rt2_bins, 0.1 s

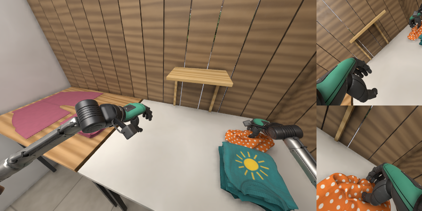R 623 -426 848, 25 -7 -97, 91 -31 26, 34, tips 15 22 125, 21 71 126, 4 71 125, -13 71 121, -28 73 109. L 458 124 1003, 30 -14 -94, -85 40 -33, 44, tips 15 -17 124, 21 -76 126, 4 -76 125, -13 -77 122, -28 -79 109. Base. Camera 148 14 1312, 82 13 -56, 15 -99 -2

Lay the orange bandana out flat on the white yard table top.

0 128 128 126 128 129 128 163 128 128 128 128 128 128 128 128 128 128 128 128 128 128 128 128 128 128 128 128 128 139 128 128 128 128 128 128 128 128 128 128 128 128 128 128 128 128 128 128
